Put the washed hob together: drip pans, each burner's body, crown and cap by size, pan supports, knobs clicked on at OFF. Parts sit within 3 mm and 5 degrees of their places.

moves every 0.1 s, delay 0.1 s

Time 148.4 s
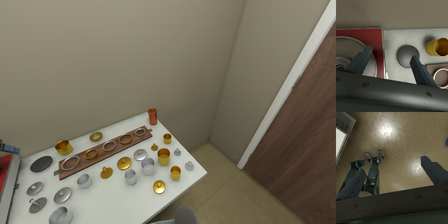C537 R608549297499600500599501489110e633528235 L341613329485588544594499533077e365540236

L550507545500504500500
L551507544500503500500
L552507542500503500500
L553507540500504500500
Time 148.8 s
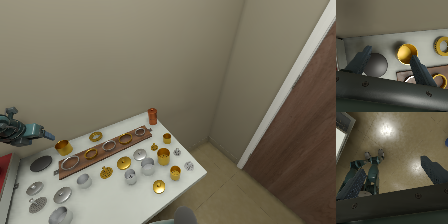C537 R608549297499600500599501489110e633528235 L362616348487589544596500528077e367545253

L553508539500504500500
L553511538501503500500e519509544
L551519535501503500500e522512541
L545525531501504500500e524515538
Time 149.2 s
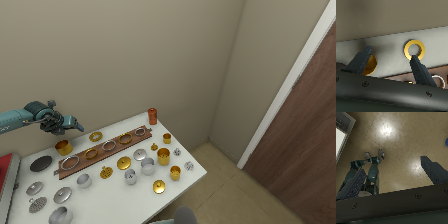C537 R608549297499600500599501489110e633528235 L387621367490589545597500523077e376551275

L530529519
L515525510500502500500
L504516502
hold
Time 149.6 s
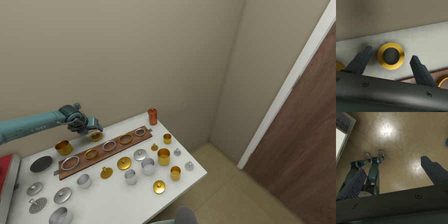C537 R608549297499600500599501489110e633528234 L398631374491589546598500519077e382556283

hold
hold
L500508500
L500516500
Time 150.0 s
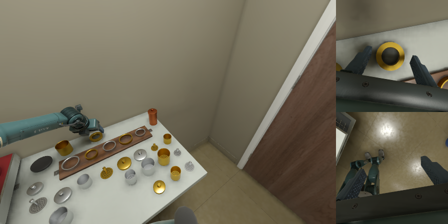C537 R608549297499600500599501489110e633528235 L398632375492588546598500519077e382557283

L500519500
L500515500
L501508500
hold
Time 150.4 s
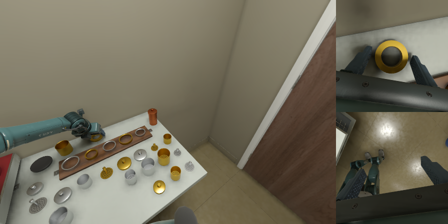C537 R608549297499600500599501489110e633528234 L399639374492589546598500519077e384559284

L499500500
L499500500500500500476
hold
L500500500
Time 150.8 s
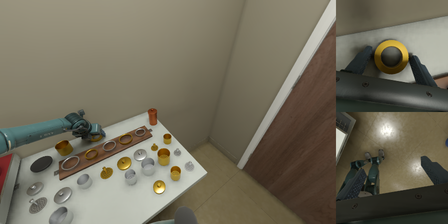C537 R608549297499600500599501489110e633528235 L398640375492589546598500519069e384560285

hold
hold
hold
L500492500
L499484499
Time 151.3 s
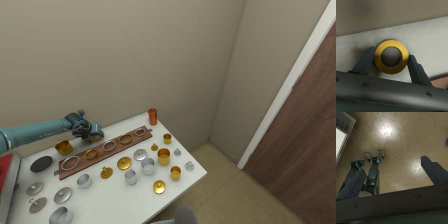C537 R608549297499600500599501489110e633528234 L399639374492589545598500519064e384559284

L493474493501503500500
L486468484500506500500
L480463479500507500500
L478461478500508499500
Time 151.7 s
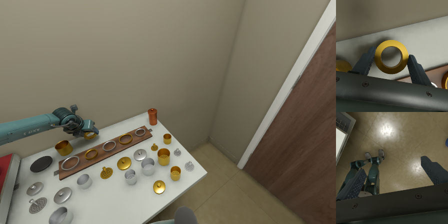C537 R608549297499600500599501489110e633528234 L394628370494589546599500513063e379555279

L478461476500509500500
L478462477500508500500
L482469480500507500500
L486478486500505500500
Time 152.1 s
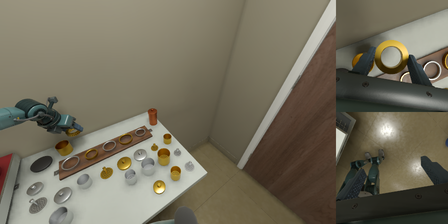C537 R608549297499600500599501489110e633528235 L385612360500588547600499501063e371548265

L493489492
L498496498500501500500
L500499500
hold
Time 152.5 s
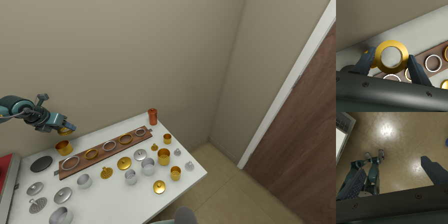C537 R608549297499600500599501489110e633528234 L383608357502588547600500497063e369546259

hold
B497503500
B493507500
B487512500
B482517500
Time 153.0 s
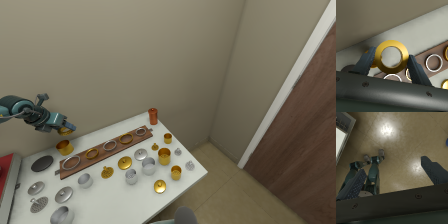C537 R608549297499600500599501489110e631528233 L383608357501589547600500498063e368546258

B478522500
B474526500
B471529500
B467532500
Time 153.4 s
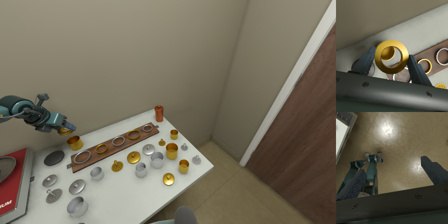C537 R608549297499600500599501489110e631528233 L383608357501589547600500498063e367546258

B465535500
B463536500
B463537500
B462537501
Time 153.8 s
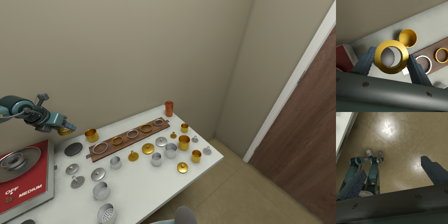C537 R608549297499600500599501489110e631528233 L383608357502588547600500498063e367546258

B463537501
B464536500
B466534500
B468531500
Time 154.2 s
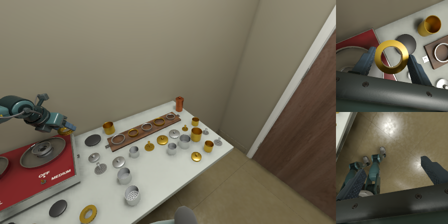C537 R608549297499600500599501489110e631528233 L383608357502588547600500498063e367546258

B471528500
B475524500
B480520500
B484516500
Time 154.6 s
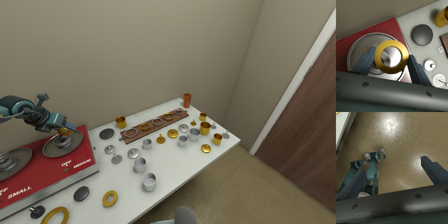C537 R608549297499600501599501489110e633528235 L383608357502588547600499498063e369546260

B489511500
B494506500
hold
hold
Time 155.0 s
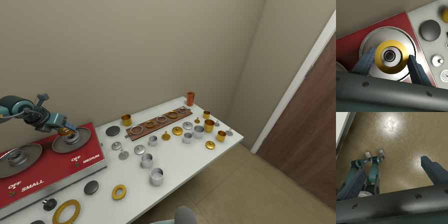C537 R608549297499600501599501489110e633528235 L383608357502588547600499498063e369546260

hold
hold
hold
L499509499
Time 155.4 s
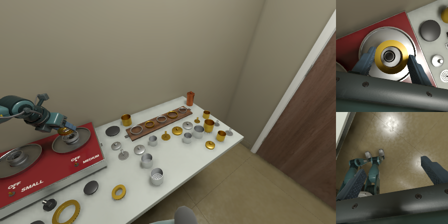C537 R608549297499600500599501489110e633528235 L383608357501588547600500498063e369546260

L499517499
L499514499
hold
hold
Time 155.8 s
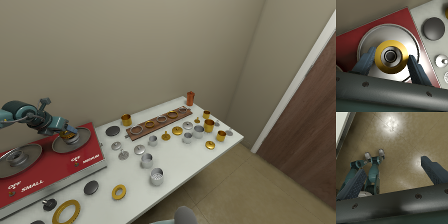C537 R608549297499600500599501489110e633528234 L382613357501588547600500498063e369547260

hold
hold
L501503500
L501507500
L501508499
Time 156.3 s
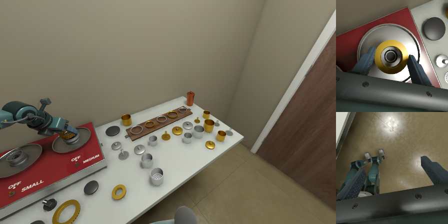C537 R608549297499600500599501489110e633528234 L382614357501588547600500498063e369547261

L500506500
L500503500
hold
hold
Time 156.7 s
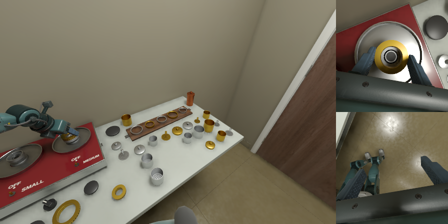C537 R608549297499600500599501489110e633528234 L382617357501588547600500498063e369547261

L500500500500499500510
hold
hold
hold
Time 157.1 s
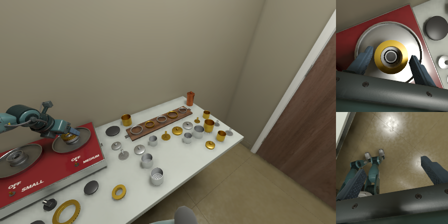C537 R608549297499600500599501489110e633528235 L382617357501588547600500499073e369547261

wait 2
L500491500
L501482499499501500491
L508480493498501500500
L518486486496502501500
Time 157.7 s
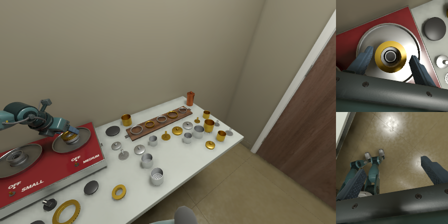C537 R608549297499600500599501489110e633528234 L383612357501589546600500498067e369546259

L531495476494502501500
L542504468491503501500
L547510463490504502500
L548513462490504502500
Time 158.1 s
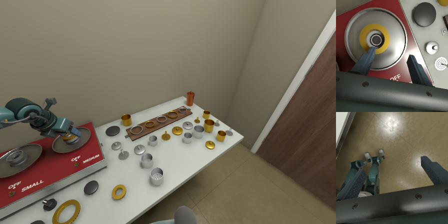C537 R608549297499600500599501489110e633528235 L395610348501592538600501495064e368546258

L548516462490504501500
L548517463490504501500
L548517463490504501500
L548517462490504501500e508508521
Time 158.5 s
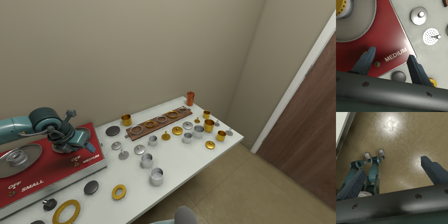C537 R608549297499600500599501489110e633528235 L418617330501597523599502488064e370549263

L547517463490504501500e511507526
L547517464490504501500e513512528
L546517464491504500500e517515529
L543517465491504500500e520517529
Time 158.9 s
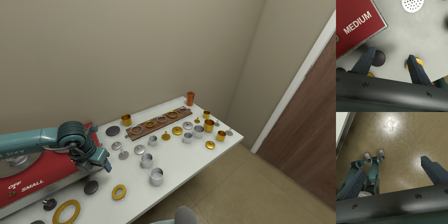C537 R608549297499600500599501489110e633528235 L436624316500599511598502483064e374552272

L534515473493503500500
L523513482495502500500
L511507491497501500500
L504502497
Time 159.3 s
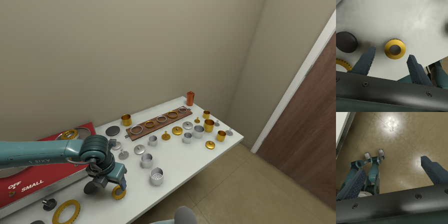C537 R608549297499600500599501489110e632528235 L451630304500600500598500478064e381558282

hold
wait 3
L500500501
hold
L500500501
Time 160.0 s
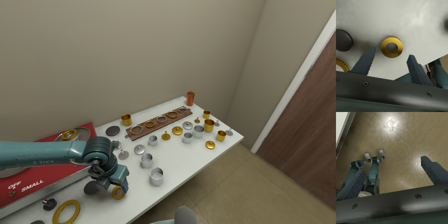C537 R608549297499600500599501489110e633528235 L452631303500600499597500478064e382559283

hold
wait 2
L500512500
L499523500
L499524499
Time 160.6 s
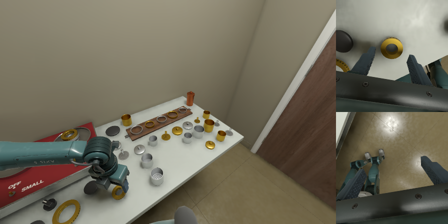C537 R608549297499600500599501489110e633528235 L452634303500600499597500478064e383561283

L500519500
L500511500
hold
hold
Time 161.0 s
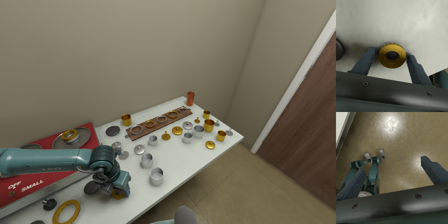C537 R608549297499600500599501489110e633528235 L451641303500600499597500478064e384563283

L500499500500500500476
hold
hold
hold
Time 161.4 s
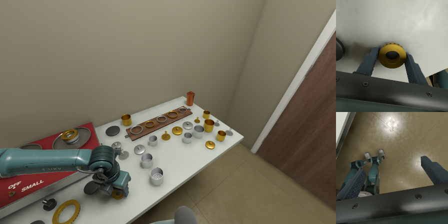C537 R608549297499600500599501489110e633528235 L451641303500600499597500478051e384563283

hold
hold
L500492500
L499483501
L493472502
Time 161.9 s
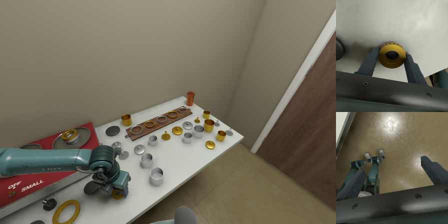C537 R608549297499600500599501489110e633528234 L451640303500600499597500478051e383562283

L483465504
L467465508
L453470511
L445477513
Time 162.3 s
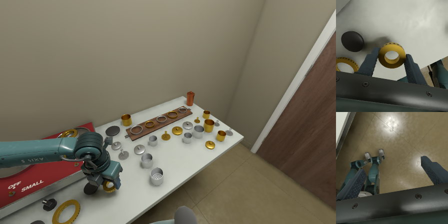C537 R608549297499600500599501489110e633528234 L444626305500600499597500478051e377555276

L442483514
L441487514
L440489514
L440491514
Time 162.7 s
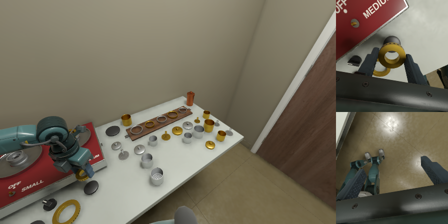C537 R608549297499600500599501489110e633528235 L420618311500600499597499478051e369547259

L440492514
L439492514
L439492514
L440492514
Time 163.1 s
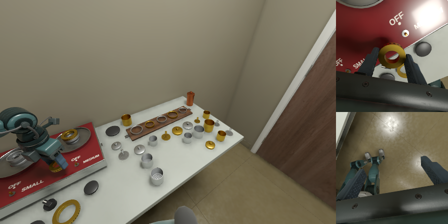C537 R608549297499600500599501489110e633528235 L394614317501600499598499478051e366543250

L440492514
L440493515
L440494515
L441498514
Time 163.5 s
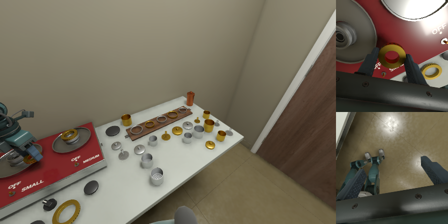C537 R608549297499600500599501489110e633528235 L364611324501600499597499478051e367543251

L445501513
L459507510e505504521
L474510507e504502517
L488508504
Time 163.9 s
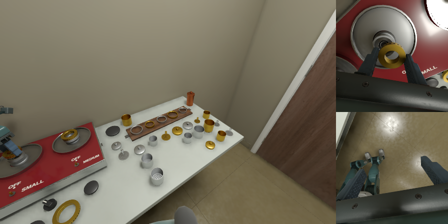C537 R608549297499600500599501489110e633528234 L345612328501600500598499478051e368546258

hold
hold
hold
L500499500
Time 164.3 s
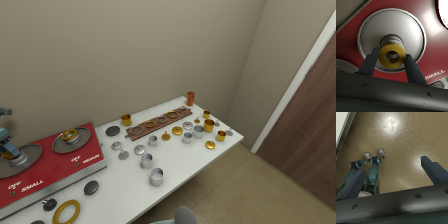C537 R608549297499600500599501489110e633528234 L342614329500600500597500478051e369546260

hold
L500501501
L501505501
L501508500
L500508500
L500506500
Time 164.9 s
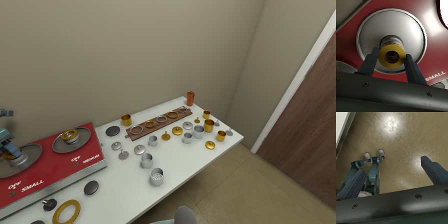C537 R608549297499600500599501489110e633528234 L342616329501600500597499478051e369546261

hold
hold
hold
hold
L500500500500501500510
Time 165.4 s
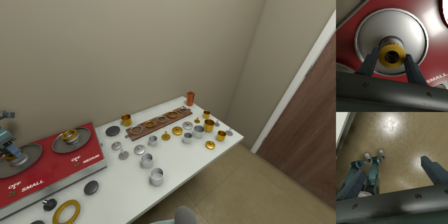C537 R608549297499600500599501489110e633528235 L342618329500600500597499478051e369547261

L500500500500501500508
L500500500500500500500
hold
hold
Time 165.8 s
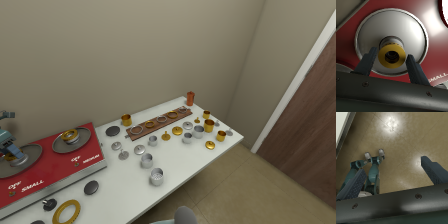C537 R608549297499600500599501489110e633528234 L342618329500600500597499477059e369547261

hold
L500490500
L502481499500501500533
L511478494502504498500
L522481487503508495500
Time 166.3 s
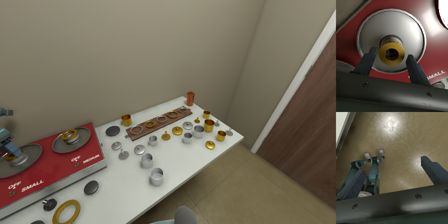C537 R608549297499600500599501489110e633528234 L342614329500600500597500476064e369546260

L534489479504512493500
L544498473504515493500
L549505470505516493500
L550508469506516492500
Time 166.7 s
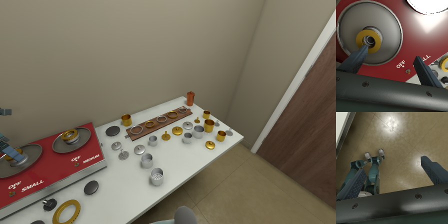C537 R608549297499600500599501489110e633528235 L356609321509600505592494461092e366542246

L550510469507515492500e500493463
L550511470507515493500e502495466
L549512471507515493500e503494470
L549513470507515493500e504495474
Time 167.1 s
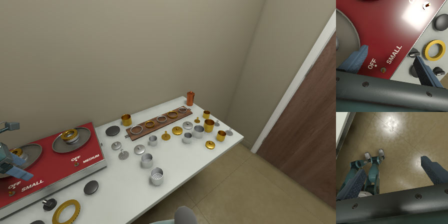C537 R608549297499600500599501489110e633528235 L380613307521597512578491438092e366537227

L548514471508515493500e504494474
L548516471509515494500e505497480
L546519472509515494500e504498485
L543522474509514494500
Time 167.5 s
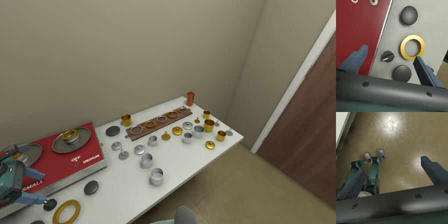C537 R608549297499600500599501489110e633528235 L398618296531593517564493423092e368536220

L531523482508511495500
L519523488506508497500
L509514494
L503505498501502499500
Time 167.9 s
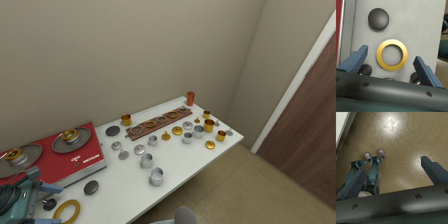C537 R608549297499600500599501489110e633528235 L412628288541589522549499413092e368536219

hold
L499500500500500500500
hold
hold
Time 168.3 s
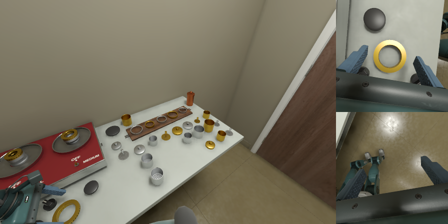C537 R608549297499600500599501489110e633528235 L412629287542588522548499412092e368536219

L500512500
L500523500
L500524501
L500518500
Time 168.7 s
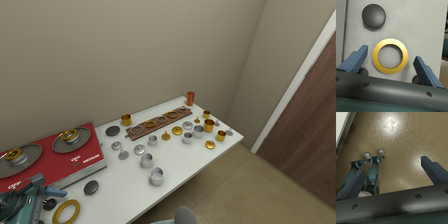C537 R608549297499600500599501489110e633528235 L412635287542588522548499412092e366538225

L500510499
hold
hold
L500500500500500500476
